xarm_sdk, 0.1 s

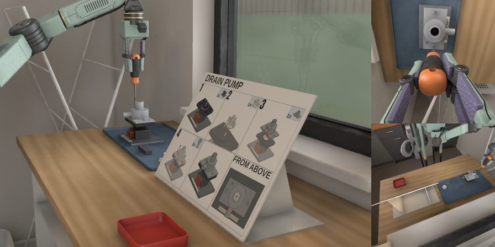R 778 86 247, 0 0 -100, -99 16 0, 31. Base. Camera -21 -1272 403, 58 78 -22, 80 -60 0
arm.set_servo_cartesian([777.6, 86.3, 247.4, 179.9, -0.1, -99.3])
arm.set_gripper_position(217)
base.move(0.0, 0.0, 0.0)

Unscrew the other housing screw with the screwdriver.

arm.set_servo_cartesian([778.8, 87.9, 244.4, 179.9, -0.1, -68.3])
arm.set_gripper_position(2)
base.move(-0.1, 0.0, 0.0)
